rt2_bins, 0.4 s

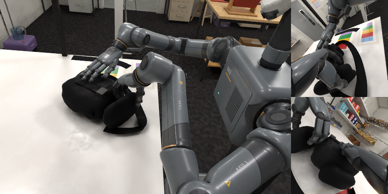R 582 -144 83, 17 23 -96, 60 75 29, 28, tips 58 103 74, 33 142 96, 6 154 101, -22 143 99. L 471 -26 97, 1 -1 -100, -71 71 -1, 56, tips 16 -10 124, 27 -83 125, 6 -83 125, -16 -83 121. Camera 457 555 598, -5 -76 -65, -100 0 9

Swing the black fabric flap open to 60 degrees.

0 128 128 127 128 128 128 217 128 128 128 128 128 129 128 128 129 128 129 128 127 128 127 128 128 128 179 128 117 128 127 141 128 128 141 128 129 140 128
